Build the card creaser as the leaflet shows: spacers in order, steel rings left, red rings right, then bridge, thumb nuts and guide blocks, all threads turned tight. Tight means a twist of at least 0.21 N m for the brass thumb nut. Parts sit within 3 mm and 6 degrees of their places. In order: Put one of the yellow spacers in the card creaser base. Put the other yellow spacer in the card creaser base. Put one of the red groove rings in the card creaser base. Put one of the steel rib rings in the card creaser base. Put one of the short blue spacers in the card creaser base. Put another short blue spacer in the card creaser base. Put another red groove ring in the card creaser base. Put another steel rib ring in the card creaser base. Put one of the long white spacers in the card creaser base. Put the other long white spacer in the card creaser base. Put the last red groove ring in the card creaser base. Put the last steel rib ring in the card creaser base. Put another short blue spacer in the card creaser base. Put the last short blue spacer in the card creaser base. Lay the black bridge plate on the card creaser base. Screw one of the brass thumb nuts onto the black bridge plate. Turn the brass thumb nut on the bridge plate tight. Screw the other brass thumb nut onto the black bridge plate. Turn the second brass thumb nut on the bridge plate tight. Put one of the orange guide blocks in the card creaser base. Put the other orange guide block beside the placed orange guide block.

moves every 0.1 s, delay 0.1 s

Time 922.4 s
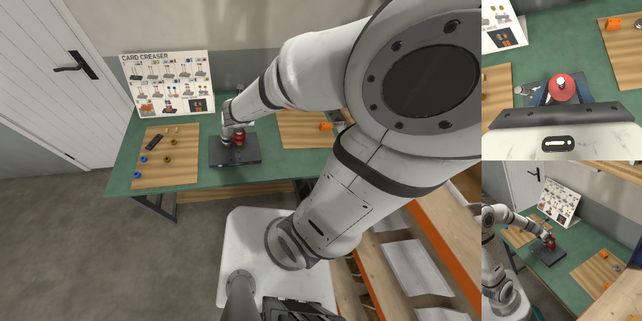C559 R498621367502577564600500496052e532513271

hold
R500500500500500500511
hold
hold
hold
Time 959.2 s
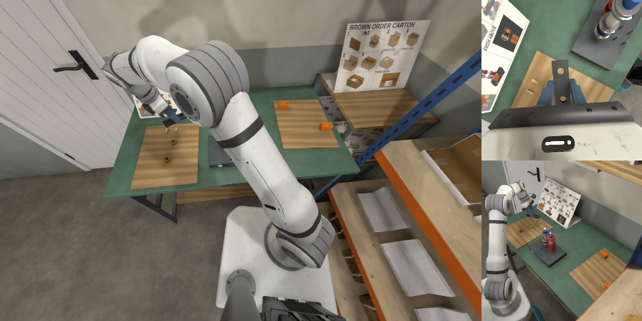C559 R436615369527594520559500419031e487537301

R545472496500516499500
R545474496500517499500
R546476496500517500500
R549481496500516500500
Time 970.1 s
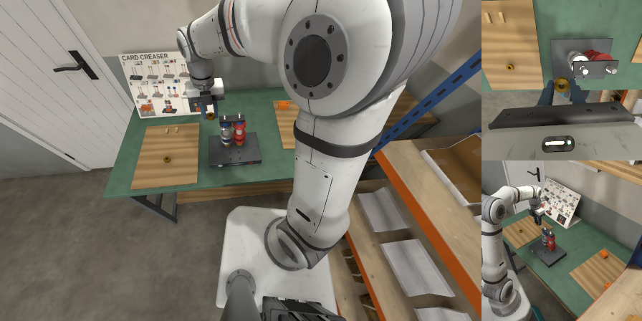C559 R474603356500600500599500517030e524516283

R540489491499500500500
R535495492
R530500493
R523503495
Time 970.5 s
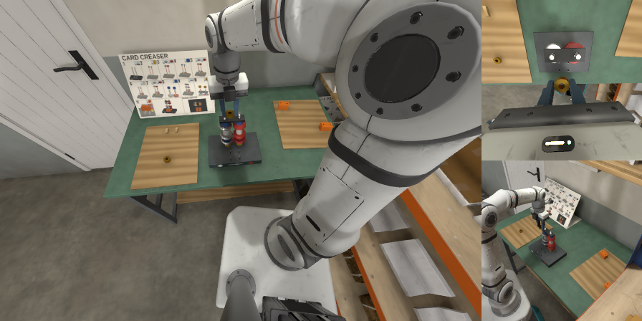C559 R493598352499600500599501517030e533513272

R517504496
R511504498
R507502499
R503501499
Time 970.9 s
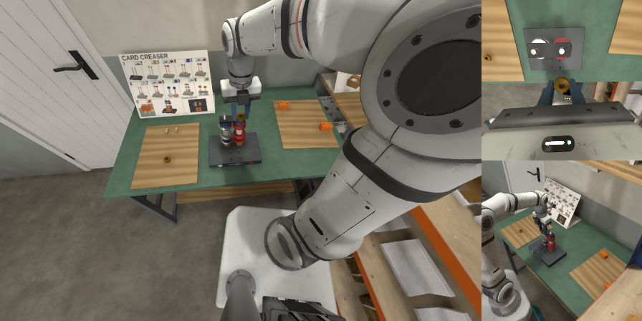C559 R500599350500600500599500517030e535512269

R501500500
hold
hold
R499500504
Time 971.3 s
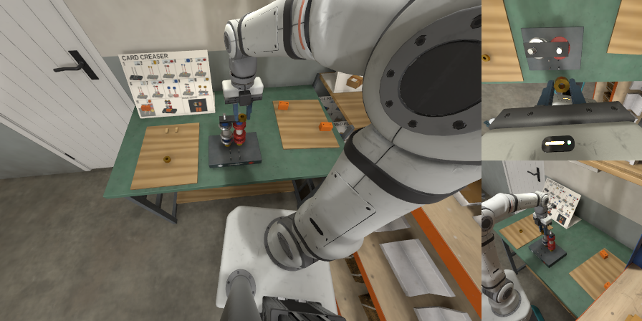C559 R501599350500600500598500517030e535512269

R498501510
R497502518
R496503524
R495505527
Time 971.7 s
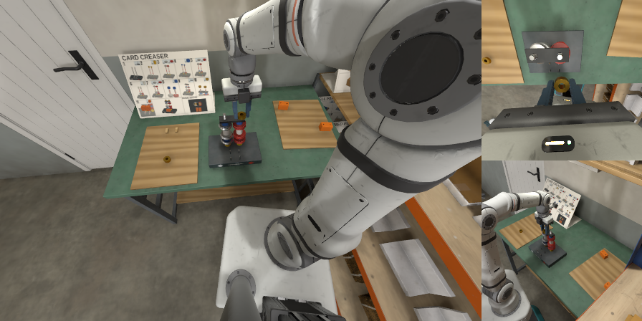C559 R500600354500600499598500517030e534513273

R496506524501500500500
R497508516
R499508507
R500507502
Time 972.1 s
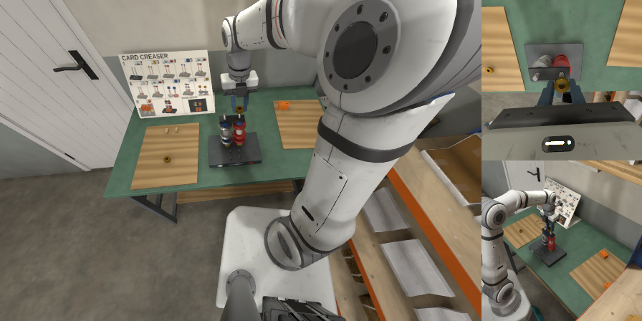C559 R498603364500600500598500517030e530515283

R500506500
R500505500
R500505500
hold
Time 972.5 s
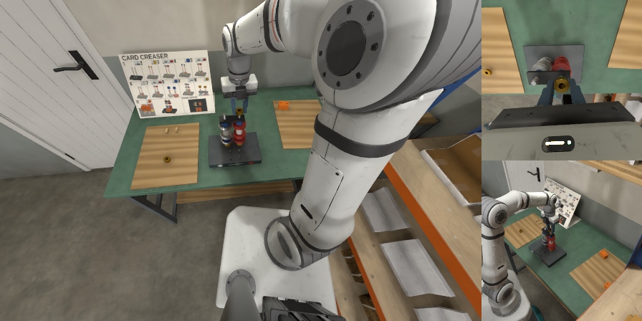C559 R498606365500600500598500517030e530515284

hold
hold
R500502499
R500504500
